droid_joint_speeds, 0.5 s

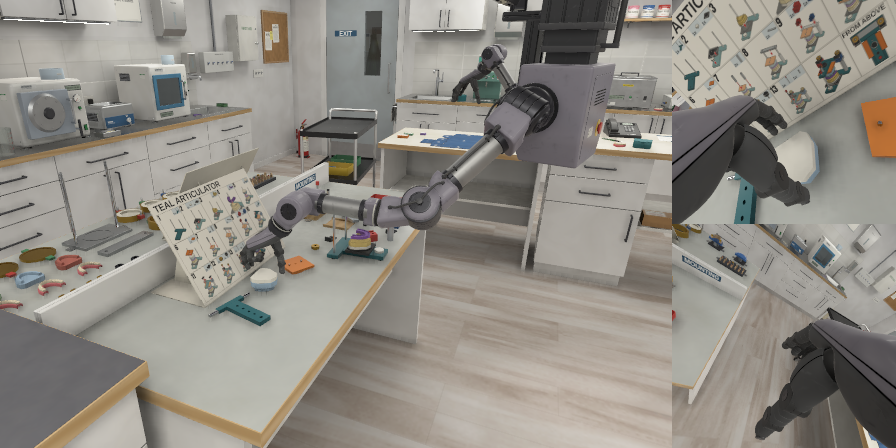R joints 51 53 89 53 -104 -1, 535 -572 419, 0 0 -100, 100 0 0, 96, tips 15 -12 123, 26 105 124, 5 106 125, -16 106 122, -40 102 103. L joints 25 41 61 37 -56 1, 547 644 68, 0 0 -100, -95 -33 0, 86, tips 15 4 124, 25 -97 125, 5 -97 125, -11 -40 66, -27 -38 59. Torso joints 733. Base. Camera -325 1397 650, 59 -72 -37, -77 -63 0

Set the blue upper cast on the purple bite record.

[0.00, 0.00, 0.00, 0.00, 0.00, 0.00, 0.00, 0.000, 0.000, 0.000, 0.000, 0.000, 0.000, 0.000, 0.000, 0.000, 0.000, 0.000, 0.000, 0.000, 0.000, 0.000, 0.01, -0.04, -0.10, -0.01, 0.08, -0.05, 0.11, 0.000, 0.000, 0.000, 0.000, 0.000, 0.000, 0.000, 0.000, 0.000, 0.000, 0.000, 0.000, 0.000, 0.000, 0.000, 0.000, 0.000, 0.000, 0.000]
